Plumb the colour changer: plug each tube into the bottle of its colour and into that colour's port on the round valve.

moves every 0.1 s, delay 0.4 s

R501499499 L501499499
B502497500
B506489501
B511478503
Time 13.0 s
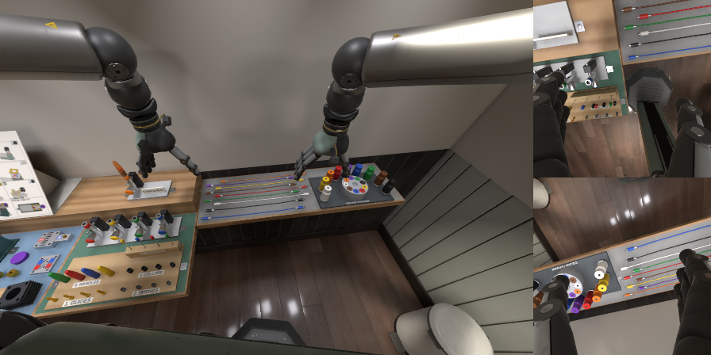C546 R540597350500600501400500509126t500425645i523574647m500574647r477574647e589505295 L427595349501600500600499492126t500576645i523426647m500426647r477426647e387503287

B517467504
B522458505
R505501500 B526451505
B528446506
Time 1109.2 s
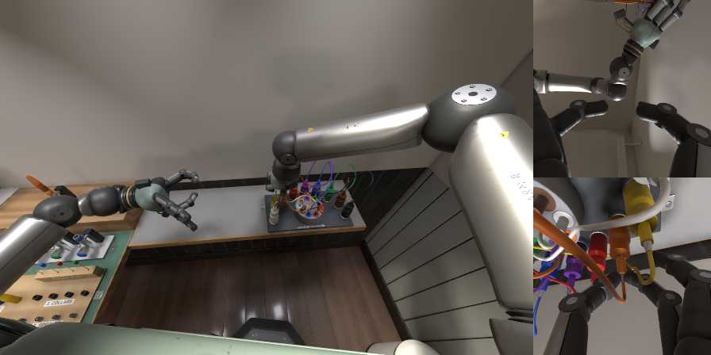C546 R515630366506586551401500513002t500490646i523541647m500510647r477541646e573534313 L453592329599495516484497599030t500525629i523399631m500477630r477400632e363592238

Rt500489500m500504500
Rm500504500
Rt500501500m500501500
Rt500504500m500499500
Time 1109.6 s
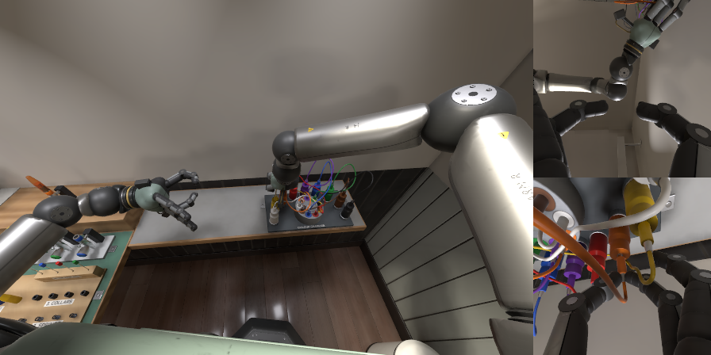C546 R515631366506586551401500513003t500490646i523541647m500510647r477541646e573534313 L453592329599495516484497599030t500525629i523399631m500477630r477400632e363592238

Rt500505500
hold
Rt500502499
hold
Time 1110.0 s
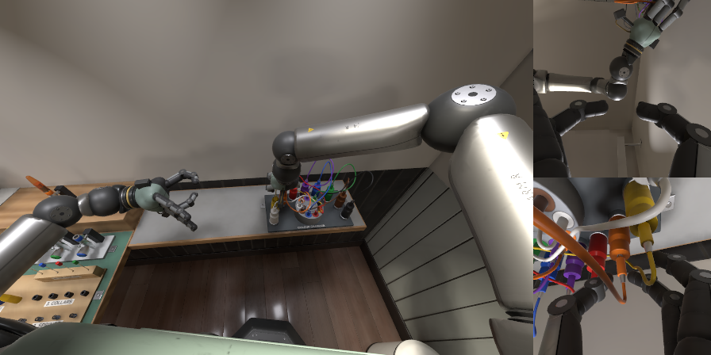C546 R515631366506586551401499513016t500480646i523541647m500514647r477541646e573534313 L453592328599495516484497599030t500525629i523399631m500477630r477400632e363592238

hold
R501499500
R501498500m500500499
R501498500
hold
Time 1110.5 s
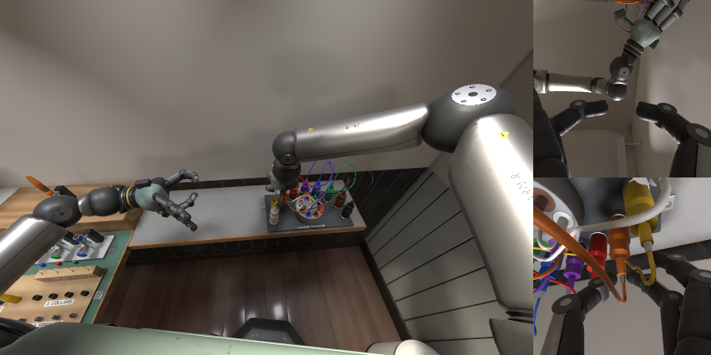C546 R515631366506586551401499513010t500485645i523541647m500513647r477541646e573534313 L453592328599495516484497599030t500525629i523399631m500477630r477400632e363592238

hold
hold
Rt500505500m500494499
hold
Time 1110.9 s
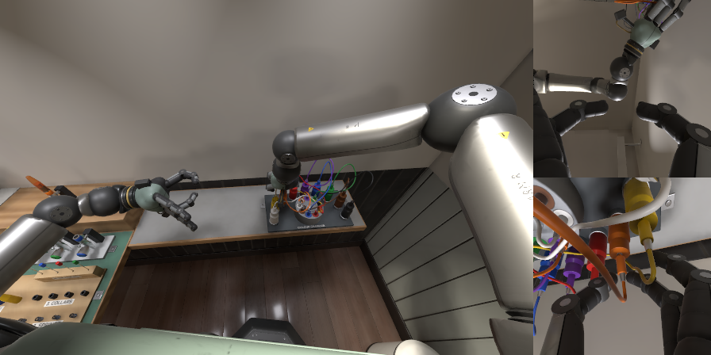C546 R515630367506586551401499513009t500485645i523541647m500512647r477541646e573534313 L453592328599495516484497599030t500525629i523399631m500477630r477400632e363592238

Rm500494499
Rt500504500m500492499
Rt500505500
Rt500507499m500491498
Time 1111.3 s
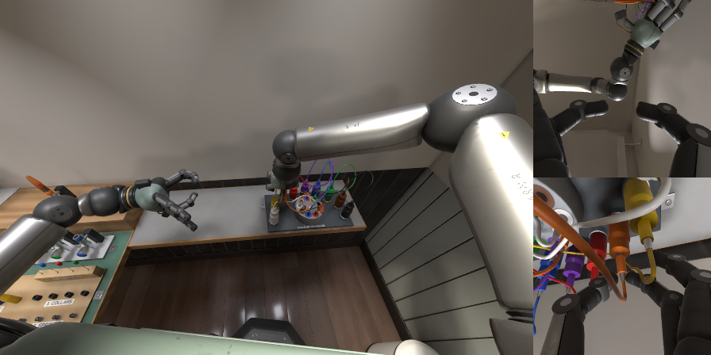C546 R515630367506586551401499513006t500487645i523541647m500510646r477541646e573534313 L453592328599495516484497599030t500525629i523399631m500477630r477400632e363592238

R501500499t500509498m500489496
Rt500510496m500489495
Rt500511495
hold
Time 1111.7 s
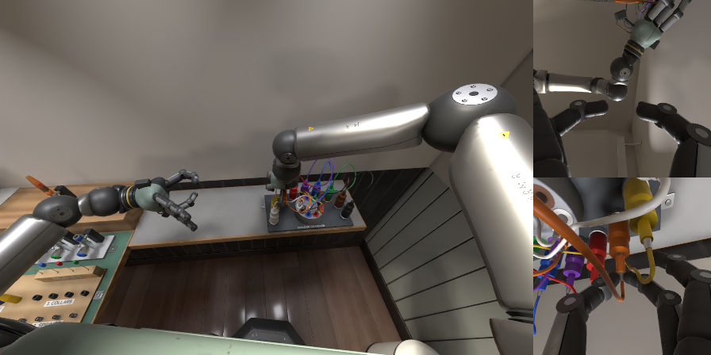C546 R515630367506586551401499513002t500488646i523541647m500509647r477541646e573534313 L453592328599495516484497599030t500525629i523399631m500477630r477400632e363592238

hold
hold
hold
hold
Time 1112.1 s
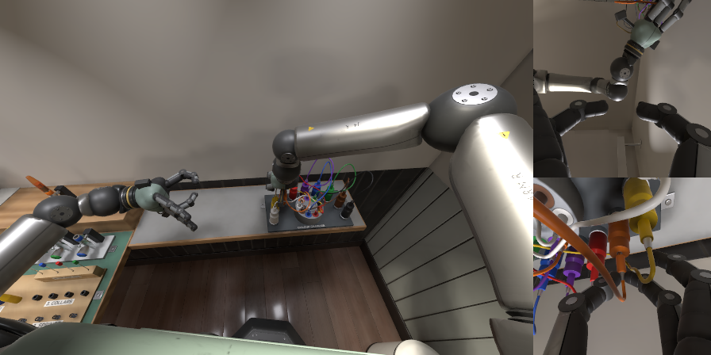C546 R515630367506586551401499513001t500490646i523541647m500510647r477541646e573534313 L453592329599495516484497599030t500525629i523399631m500477630r477400632e363592238

hold
hold
R502500498
R503500498
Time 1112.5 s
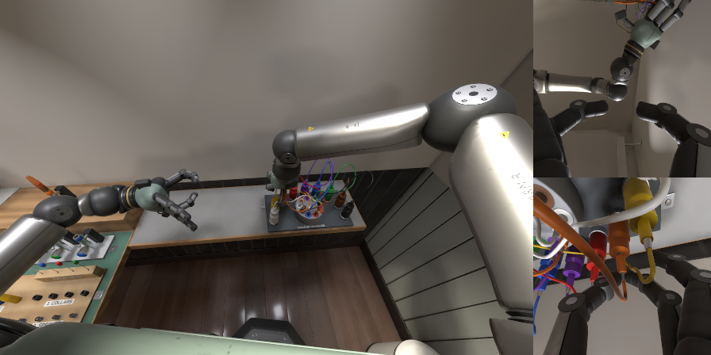C546 R515630367506586551401499513001t500491645i523541647m500510647r477541646e573534313 L453592329599495516484497599030t500525629i523399631m500477630r477400632e363592238

R503500498
hold
hold
hold
Rt500508496i500551490m500486494r500551491
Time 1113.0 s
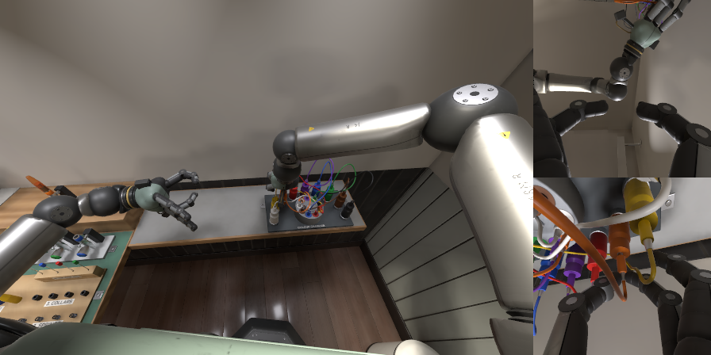C546 R515630367506586551401499513001t500491645i523541647m500510647r477541646e574534313 L453592329599495516484497599030t500525629i523399631m500477630r477400632e363592238

Rt500516492i500554488m500475487r500555488
Rt500522488i500538491m500466479r500538491
Ri500506498r500506498
Rt500522488i500495503r500494503
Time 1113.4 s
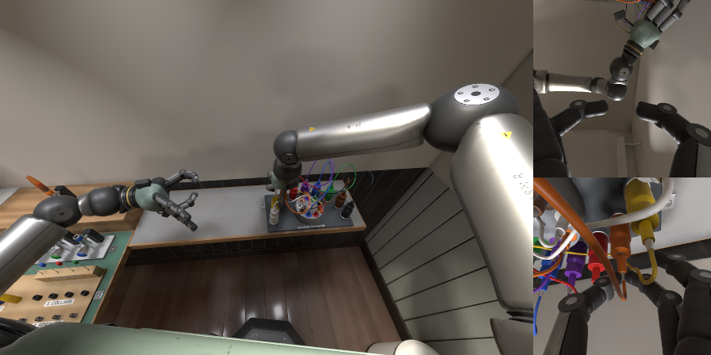C546 R515630367506586551401499513001t500491645i523541647m500510647r477541646e574534313 L453592329599495516484497599030t500525629i523399631m500477630r477400632e363592238

Ri500493504r500493504
Ri500495503r500495503
Ri500493503r500493503
Ri500489505r500489505
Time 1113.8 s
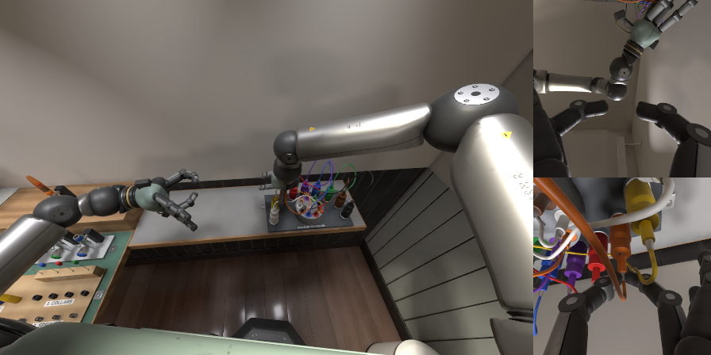C546 R515630367506586551401499513000t500492645i523588640m500509647r477588640e574534313 L453592329599495516484497599030t500525629i523399631m500477630r477400632e363592238

Ri500487505r500487505
Ri500487505r500487505
Ri500490503r500488504
Ri500493502r500490502
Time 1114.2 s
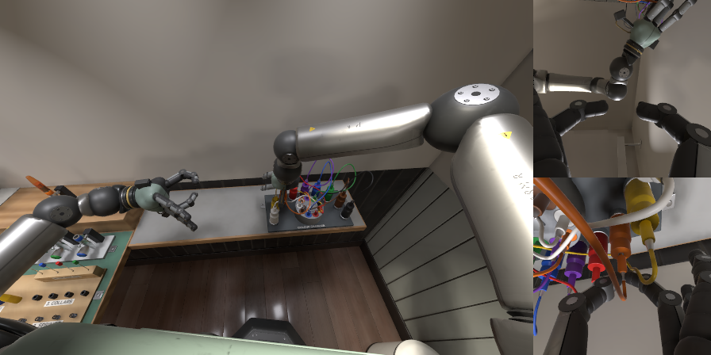C546 R515630367506586551401499513000t500492645i523580644m500509647r477580644e574534313 L453592329599495516484497599030t500525629i523399631m500477630r477400632e363592238

Ri500495501r500493501
Ri500495500r500495501
hold
hold
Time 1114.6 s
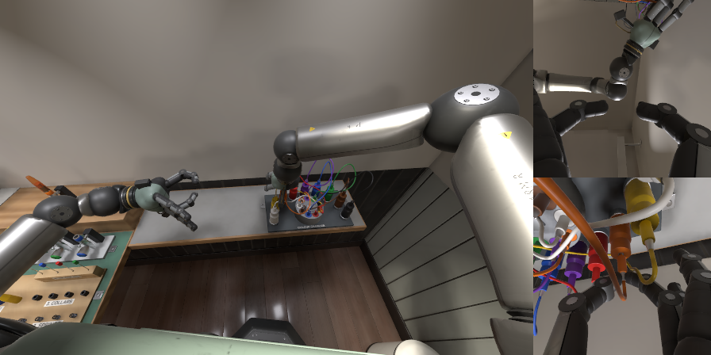C546 R515630367506586551401499513000t500492645i523566649m500509647r477565650e574534313 L453592329599495516484497599030t500525629i523399631m500477630r477400632e363592238

R502504498
R503509498
R504514497
R505518497
R505521498499500499500i500495500r500497500
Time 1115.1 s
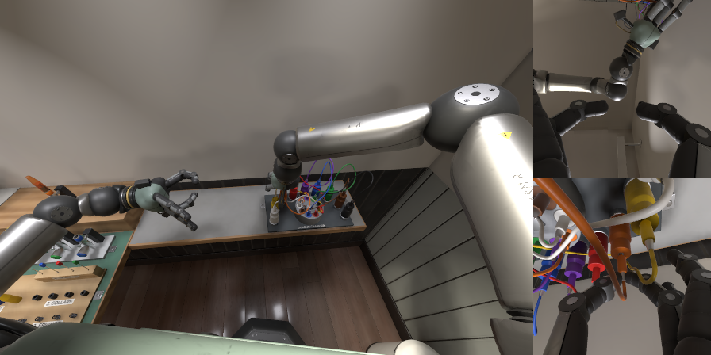C546 R515630367506586551401499513000t500492645i523560649m500509647r477558651e574534313 L453592329599495516484497599030t500525629i523399631m500477630r477400632e363592238

R505521499e494510503
R504520497i500495500
R503518497i500495500r500497499
R503513497i500495500
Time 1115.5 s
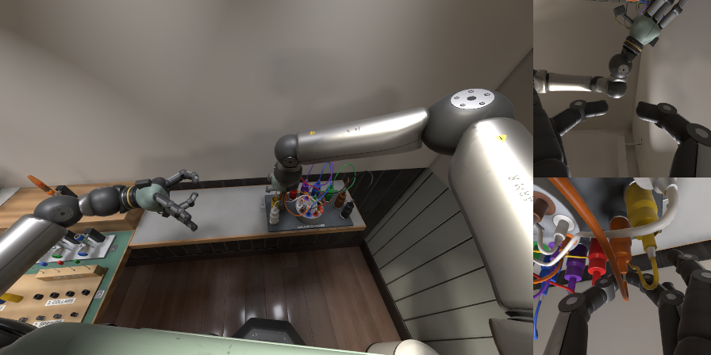C546 R516633367506585552401499513000t500493644i523560649m500511647r477558651e575536314 L453592329599495516484497599030t500525629i523399631m500477630r477400632e364592239

R502508498t500513494i500495500m500478490r500497499
R501505498i500496499r500496499
R501502498
R501502498
